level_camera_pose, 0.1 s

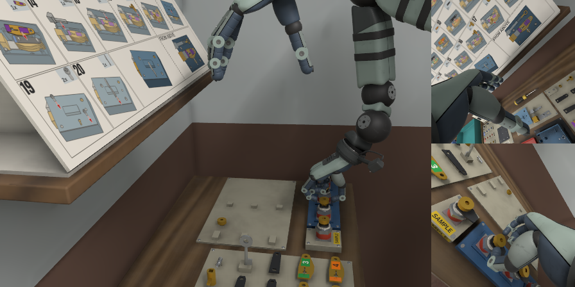R 218 466 845, 1 100 0, -98 1 21, 17, tips 14 19 91, 14 60 92, 6 36 62, -9 34 55. L 48 87 479, 0 100 0, 100 0 -9, 81, tips 13 10 103, 18 -89 104, 3 -89 105, -11 -90 102. Base. Camera 1320, -2 34 94, 100 6 0
R555616461501600500402501521017t500500500i500500500m500500500r500500500 L512522370500600500600500491081t500500500i500500500m500500500r500500500 B500500500

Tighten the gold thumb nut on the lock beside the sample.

R554616461501600500401501487016
